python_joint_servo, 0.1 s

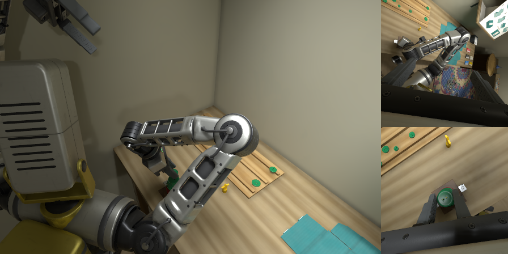R joints 141 32 -109 135 -66 95 149, 295 -173 132, 25 -41 -88, -85 -53 0, 32. L joints 157 6 -77 39 -25 103 -134, 226 -43 581, 1 -71 -70, -54 -60 59, 110. Torso joints 229. Base. Camera -180 -378 754, 73 22 -64, 29 -96 0
right.servo_j([2.455, 0.553, -1.906, 2.360, -1.160, 1.651, 2.607])
right.gripper.move(0.032)
left.servo_j([2.746, 0.113, -1.340, 0.676, -0.444, 1.791, -2.342])
left.gripper.move(0.110)
torso.move(0.229)
base.move(0.000, 0.000, 0.000)

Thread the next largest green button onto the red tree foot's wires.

right.servo_j([2.422, 0.540, -1.930, 2.385, -1.202, 1.620, 2.645])
right.gripper.move(0.026)
